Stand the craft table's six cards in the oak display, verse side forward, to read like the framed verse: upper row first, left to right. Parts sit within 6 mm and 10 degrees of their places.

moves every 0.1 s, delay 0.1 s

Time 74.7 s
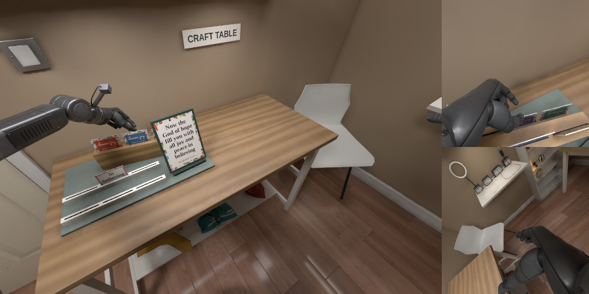C542 R600547308494547588589542484096t515488623i521606624m504606625r487607622l472604602e623509207 L411601394551585516539494408010t515471624i515435626m506457571r490460564l478461557e378555286

L498482497500519505500m500500502r500500502
L498484495500519506500m500500502l500500502
L498486494500519506500m500500502
L499488493501520506500l501500501
L499490492502520505500
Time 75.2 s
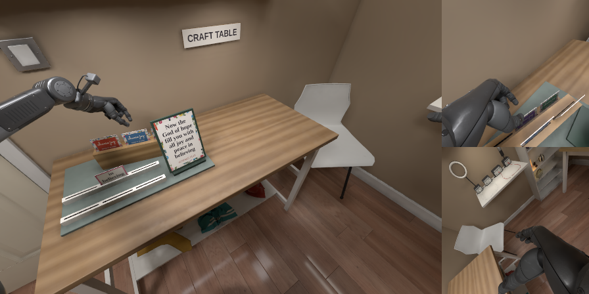C542 R600547308494547588589542484096t515488623i521606624m504606625r487607622l472604602e622509207 L409593391545589501508496400010t515471624i515435626m506457574r490460566l478461559e380552289

L499491491502519505500
L498492490502519506500
L499493490503519506500
L499495489504519506500
L500495489505519505500
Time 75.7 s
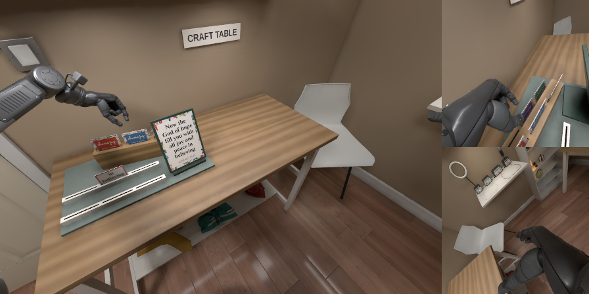C542 R600547308494547588589542484096t515488623i521606624m504606625r487607622l472604602e622509207 L408590386535593491475500403010t515471624i515435626m506457574r490460566l479461560e382552291

L499496488505519505500
L499497488505519505500
L500498488505518505500
L500498488506518505500e498496496
L500498487507518505500e497498497
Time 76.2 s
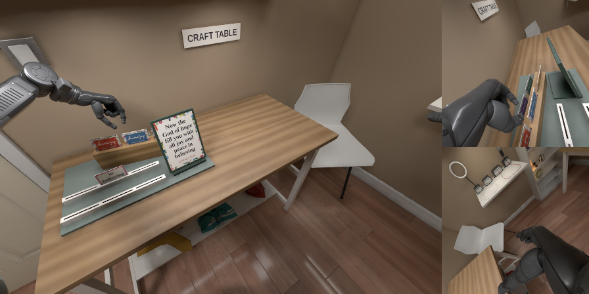C542 R600547308494547588589542484096t515488623i521606624m504606625r487607622l472604602e623509207 L407589381523597490444505417010t515471624i515435626m506457574r490460566l479461560e382553291

L500498487508518505500e496501496
L500500486508518505500e495502494
L500500487508517505500
L499500487508517505500
L499501487508517505500
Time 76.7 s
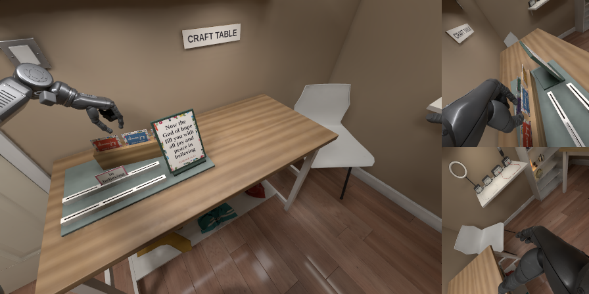C542 R600547308494547588589542484096t515488623i521606624m504606625r487607622l472604602e623509207 L406589375512599499421509440010t515471624i515435626m506457574r490460566l479461560e379553288

L500501487509517505500
L500502486509518505500
L500503486509517505500
L500502487509517505500
L500502487509517505500
